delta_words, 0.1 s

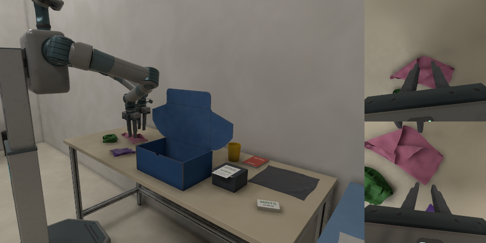R -339 469 1590, 2 100 6, 84 2 -55, 37. L -303 456 1745, -5 100 2, 83 6 -56, 36. Base. Camera 528, 0 23 97, 100 0 0

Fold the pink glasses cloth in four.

R right 1 down 2 away 1 cw 10 tipleft 1 L right 21 down 1 near 25 tipnear 1 cw 10
